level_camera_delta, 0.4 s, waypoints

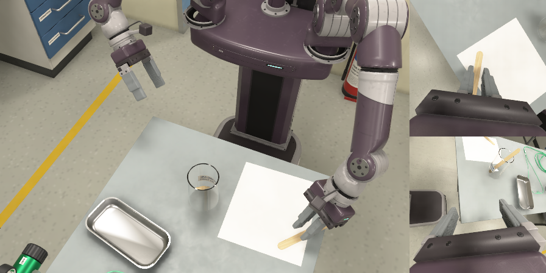R -150 746 747, 46 71 -53, -36 -40 -85, 94. L 218 851 399, -42 88 -20, -43 0 90, 21. Camera 893, -1 79 62, 100 1 0

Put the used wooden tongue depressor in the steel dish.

R500504500500500500500 L500504500500500500500
